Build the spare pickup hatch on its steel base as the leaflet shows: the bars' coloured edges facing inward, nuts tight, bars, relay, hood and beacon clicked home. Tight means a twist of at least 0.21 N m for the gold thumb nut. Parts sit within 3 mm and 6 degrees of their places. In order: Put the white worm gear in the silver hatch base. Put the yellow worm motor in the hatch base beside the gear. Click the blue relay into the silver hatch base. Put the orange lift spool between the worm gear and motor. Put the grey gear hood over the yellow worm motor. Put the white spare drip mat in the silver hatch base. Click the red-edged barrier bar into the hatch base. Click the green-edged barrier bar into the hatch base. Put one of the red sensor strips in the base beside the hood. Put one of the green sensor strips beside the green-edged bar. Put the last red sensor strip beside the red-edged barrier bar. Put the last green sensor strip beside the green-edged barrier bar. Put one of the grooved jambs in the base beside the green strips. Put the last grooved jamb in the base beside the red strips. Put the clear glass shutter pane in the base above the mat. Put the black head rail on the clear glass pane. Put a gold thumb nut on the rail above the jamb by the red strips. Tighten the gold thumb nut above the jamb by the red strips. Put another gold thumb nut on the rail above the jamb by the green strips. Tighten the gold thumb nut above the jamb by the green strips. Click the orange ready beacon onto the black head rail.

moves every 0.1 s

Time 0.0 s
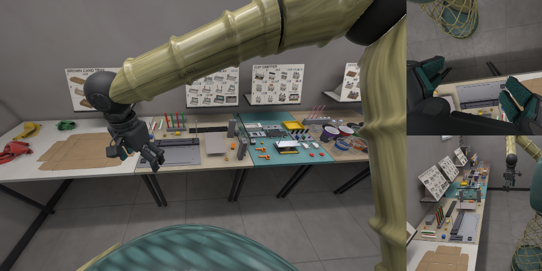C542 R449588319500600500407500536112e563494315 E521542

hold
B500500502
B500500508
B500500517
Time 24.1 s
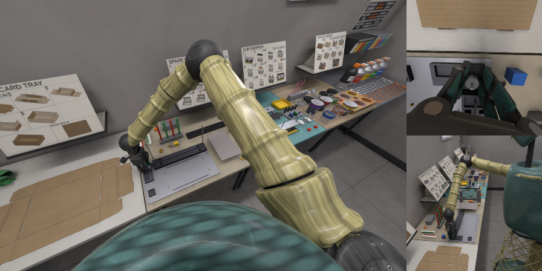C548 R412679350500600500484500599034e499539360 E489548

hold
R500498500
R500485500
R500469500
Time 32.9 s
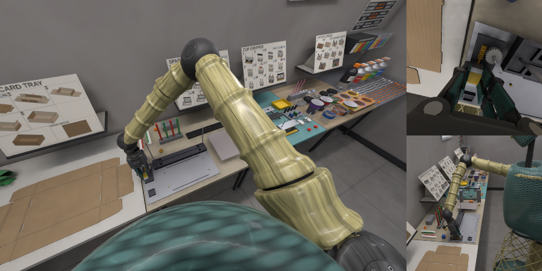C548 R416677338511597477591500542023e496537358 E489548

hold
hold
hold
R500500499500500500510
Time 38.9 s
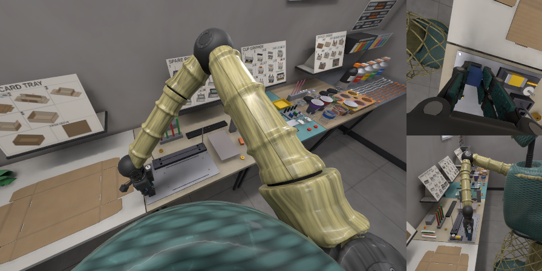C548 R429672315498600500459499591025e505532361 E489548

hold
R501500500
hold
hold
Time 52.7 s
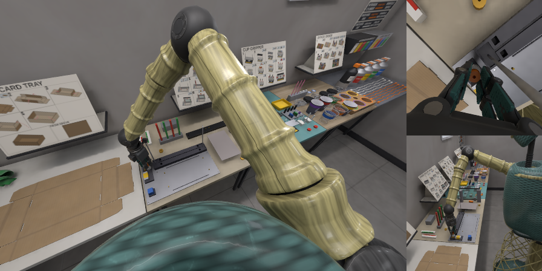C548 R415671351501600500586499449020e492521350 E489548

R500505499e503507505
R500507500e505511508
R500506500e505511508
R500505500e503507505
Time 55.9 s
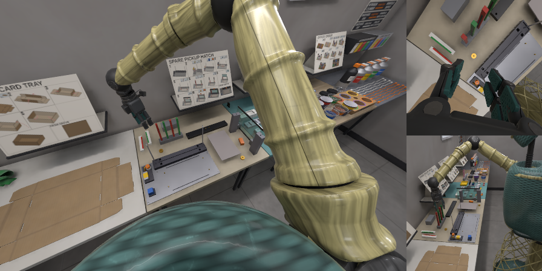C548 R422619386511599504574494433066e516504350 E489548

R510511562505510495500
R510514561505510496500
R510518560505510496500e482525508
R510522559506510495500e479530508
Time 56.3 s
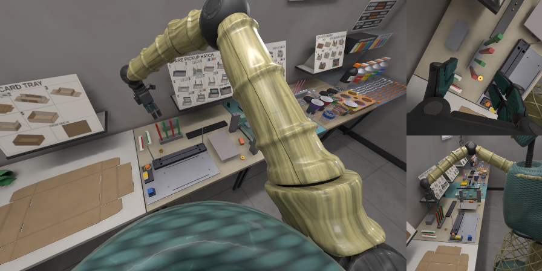C548 R426626413519598507563494422074e510514355 E489548

R508529555506509495500e479537510
R508536552506509496500
R508544546506509496500
R507549539506508496500
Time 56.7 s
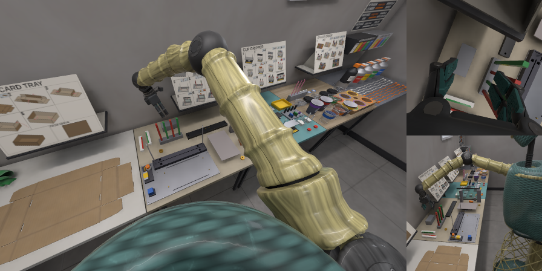C548 R430643434527596511551496414074e501534359 E489548

R504555528506507497500
R502556519506506498500
R501547510505504498500
R501533504503503499500
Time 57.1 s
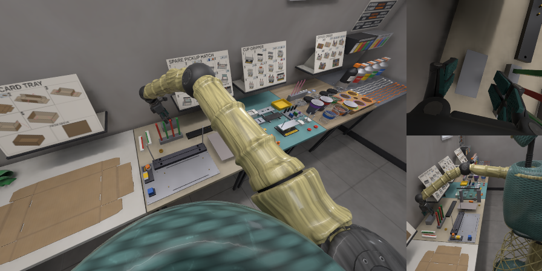C548 R431664442531594514543499410074e494555361 E489548

R500517500
hold
R500501500
hold
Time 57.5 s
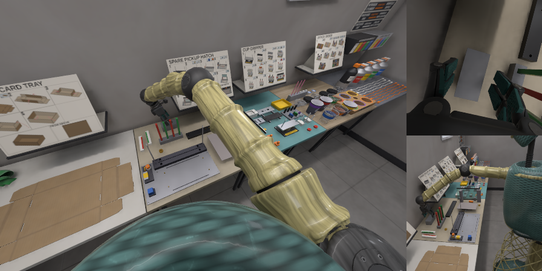C548 R431667442531594514542500409074e493558362 E489548

R499503500
R499512500
R499521500
R499523500
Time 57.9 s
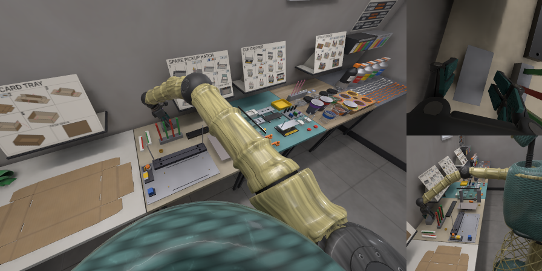C548 R431673442531594514542500409074e492562362 E489548

R499519500
R499509500501500500500
R500503499
hold
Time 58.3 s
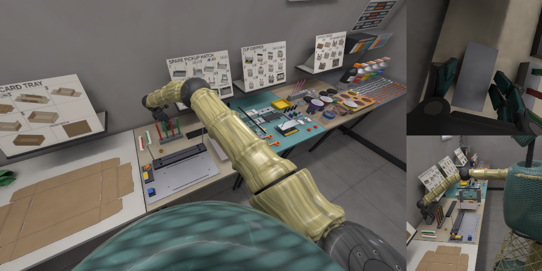C548 R431677442531594515542500409074e491566362 E489548

R500499500500500500472
hold
hold
R500500499
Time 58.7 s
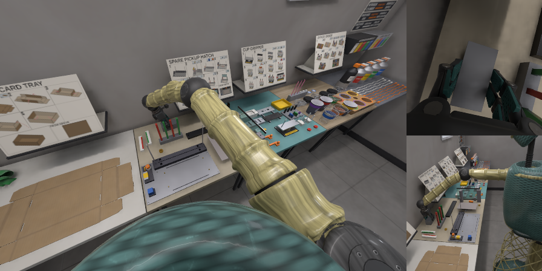C548 R431677442531594515542500409057e491566362 E489548

R500498499
R500492500
R500485500
R500482500
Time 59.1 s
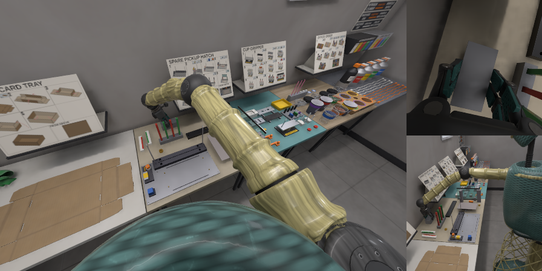C548 R431673442531594515543500409057e492564362 E489548

R500484500e499487498
R500491500
hold
R500499500
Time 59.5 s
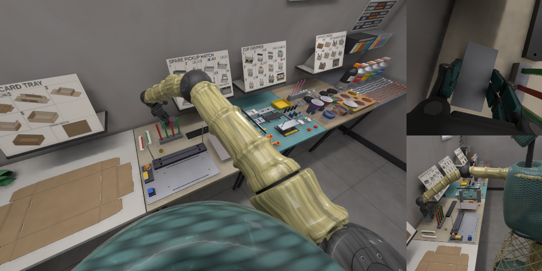C548 R431669442531594515542500409057e491560361 E489548

hold
hold
R499497499
R495487498500499500500
R492473496500498500500
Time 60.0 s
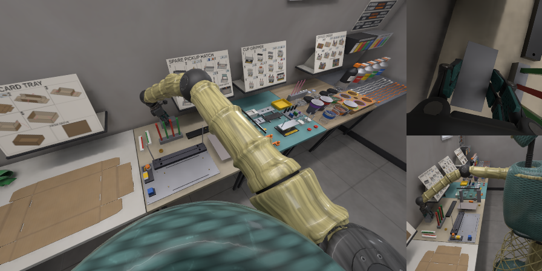C548 R430667441531594515543500410057e491558361 E489548

R494456493499493501500
R498444489497488502500
R499438483497484502500
R498440475497481502500
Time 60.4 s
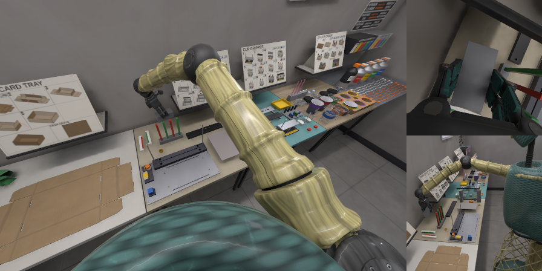C548 R428645437526595518558500418057e498538359 E489548

R496445465497479502500
R495451456496478502500e526445486
R495459448497477502500
R494465444498476502500
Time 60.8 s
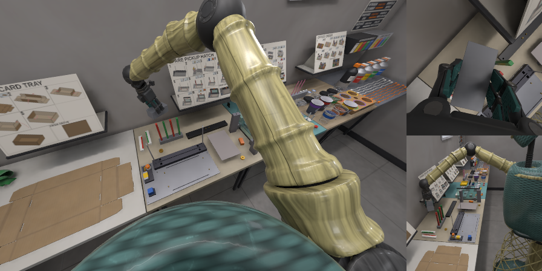C548 R426623418516596522582500442057e509512353 E489548

R494472440498475501500
R493478437498474501500
R493483436499474501500
R493487435500474501500
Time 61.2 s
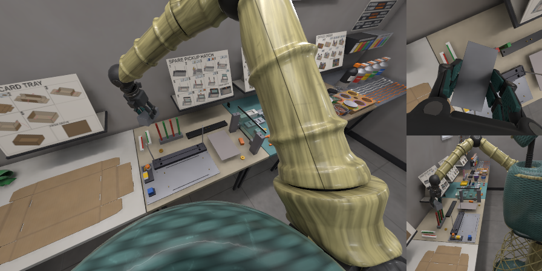C548 R423613391505596526597501478057e519497346 E489548

R493490435501475501500
R493493433502476501500
R493496433502477500500
R493501434503479500500e493481480
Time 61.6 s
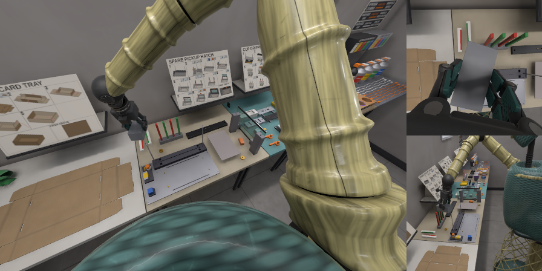C548 R420609363493595530599503514057e522486338 E489548

R493516441503481500500e483487482
R494533450502483500500
R496549470502487500500
R499561489501492500500
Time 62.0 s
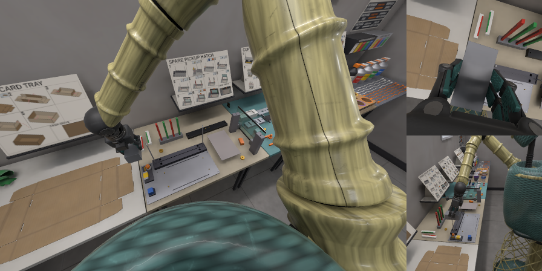C548 R417622342486594532592501539057e511485333 E489548

R500566497500496500500
R500566499
R500566499
R500563500
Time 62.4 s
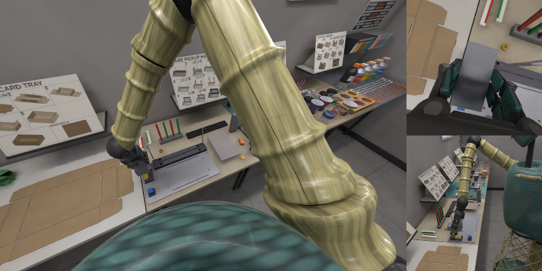C548 R417648341485594531591501542057e494500337 E489548

R501552500e486547525
R501537500e505547534
R501520501e508531524
hold
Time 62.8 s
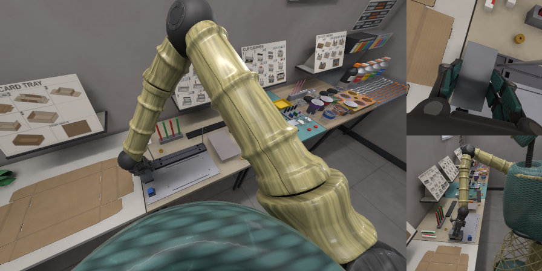C548 R417668341485594531591501542057e491517347 E489548

hold
R499500498
hold
hold
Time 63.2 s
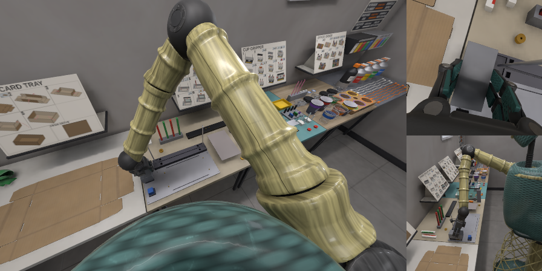C548 R417669341485594532591501542057e492518348 E489548

R501500501
hold
hold
hold
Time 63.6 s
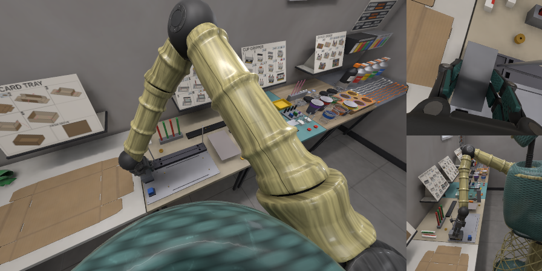C548 R417669342485594532591501542057e492518348 E489548

R500502500e503505505
R499504500e506511509
R499505500e507513511
R500504501e508513511
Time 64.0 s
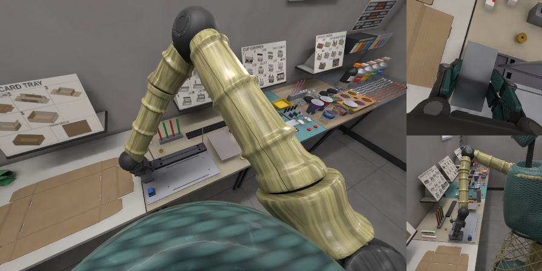C548 R417671342485594532591501542057e493522351 E489548

R500504500e505510508
R500505499
R500500500
R499498500
